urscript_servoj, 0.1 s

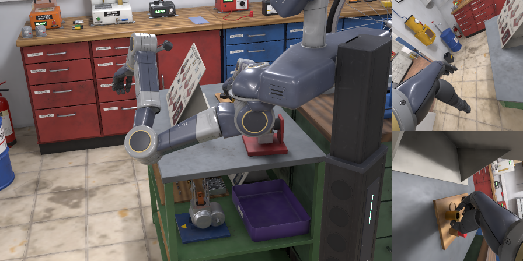R joints 9 75 87 31 -66 -36 -57, 697 -514 45, 0 -43 -90, 100 1 -1, 14, tips 15 26 125, 15 66 125, 6 44 74, -10 40 66, -22 39 59. L joints 39 78 -43 93 58 -98 24, 556 200 321, 5 -8 -100, -98 19 -7, 96, tips 15 12 123, 21 -106 124, 4 -106 125, -13 -107 122, -28 -104 102. Torso joints 558. Base. Camera -621 1212 900, 61 -67 -42, -75 -66 -4
servoj([0.1536, 1.3026, 1.5178, 0.5390, -1.1569, -0.6277, -1.0003]) # right
rq_move(219) # right
set_thumb([0.015, 0.026, 0.125]) # right
set_index([0.015, 0.066, 0.125]) # right
set_middle([0.006, 0.044, 0.074]) # right
set_ring([-0.010, 0.040, 0.066]) # right
set_little([-0.022, 0.039, 0.059]) # right
servoj([0.6848, 1.3530, -0.7503, 1.6288, 1.0157, -1.7123, 0.4203]) # left
rq_move(0) # left
set_thumb([0.015, 0.012, 0.123]) # left
set_index([0.021, -0.106, 0.124]) # left
set_middle([0.004, -0.106, 0.125]) # left
set_ring([-0.013, -0.107, 0.122]) # left
set_little([-0.028, -0.104, 0.102]) # left
set_torso([0.558])
set_base([0.000, 0.000, 0.0000])

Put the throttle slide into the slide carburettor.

servoj([0.1543, 1.3027, 1.5168, 0.5373, -1.1578, -0.6272, -0.9987]) # right
rq_move(255) # right
set_thumb([0.016, 0.034, 0.123]) # right
set_index([0.016, 0.060, 0.124]) # right
set_middle([0.006, 0.044, 0.071]) # right
set_ring([-0.010, 0.040, 0.063]) # right
set_little([-0.021, 0.039, 0.056]) # right
set_base([0.000, 0.000, 0.0002])
